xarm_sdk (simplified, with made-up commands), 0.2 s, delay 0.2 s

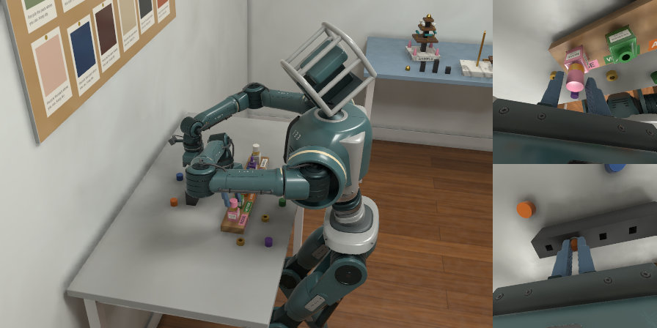R 509 -100 82, 0 0 -100, 0 -100 0, 11. L 330 41 100, -26 21 -94, -64 -77 0, 36. Base. Camera -51 1496 1208, 19 -82 -54, -98 -22 0
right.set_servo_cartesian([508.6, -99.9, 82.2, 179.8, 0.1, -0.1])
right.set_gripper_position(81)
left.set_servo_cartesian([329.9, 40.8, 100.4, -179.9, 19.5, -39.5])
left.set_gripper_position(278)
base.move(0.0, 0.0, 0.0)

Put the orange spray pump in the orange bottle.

right.set_servo_cartesian([508.6, -99.9, 132.5, 179.8, 0.2, -0.1])
right.set_gripper_position(0)
left.set_servo_cartesian([320.4, 56.4, 136.5, -179.2, 15.8, -24.8])
left.set_gripper_position(309)
base.move(0.0, -0.1, 0.0)
